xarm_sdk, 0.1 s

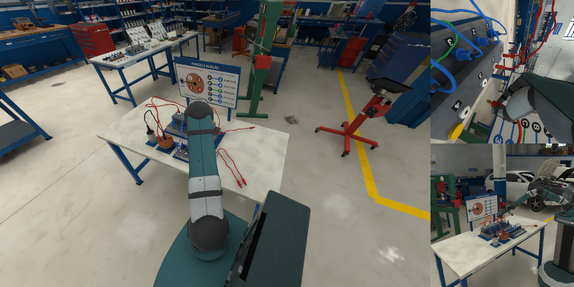R 508 -653 985, -10 -78 -62, 99 -13 0, 1, tips 17 36 124, 16 59 125, 7 44 63. Base. Head -61 46. Camera -20 103 1626, 34 -60 -72, -87 -49 0
arm.set_servo_cartesian([508.1, -652.5, 985.2, 179.8, 51.6, 82.1])
arm.set_gripper_position(10)
arm.move_thumb(17.4, 35.6, 124.2)
arm.move_index(15.7, 58.8, 125.3)
arm.move_middle(6.6, 44.5, 63.1)
base.move(0.0, 0.0, 0.0)
head.move(-60.6, 46.1)

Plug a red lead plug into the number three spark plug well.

arm.set_servo_cartesian([545.5, -650.6, 972.7, 179.6, 52.0, 84.4])
arm.set_gripper_position(0)
arm.move_thumb(18.4, 59.6, 113.9)
arm.move_index(20.8, 33.0, 113.7)
arm.move_middle(6.6, 44.2, 63.6)
